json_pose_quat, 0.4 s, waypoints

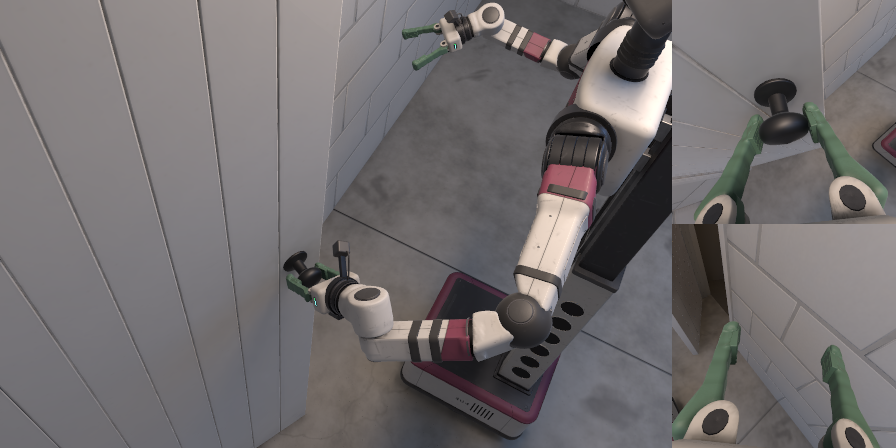R 530 -239 992, 72 57 -40, 63 -77 5, 100. L 408 506 1018, 73 -31 -61, -48 -87 -13, 47. Camera 128 1050 2067, 23 -53 -82, -87 -48 7
{"right": {"position": [0.530, -0.239, 0.992], "rotation": [0.165, -0.782, -0.295, -0.523], "gripper": 0.100}, "left": {"position": [0.408, 0.506, 1.018], "rotation": [0.053, 0.860, -0.253, 0.441], "gripper": 0.047}}

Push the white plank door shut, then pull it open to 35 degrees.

{"right": {"rotation": [0.164, -0.783, -0.295, -0.523]}, "left": {"position": [0.334, 0.553, 1.020], "rotation": [0.067, 0.858, -0.299, 0.411], "gripper": 0.037}}
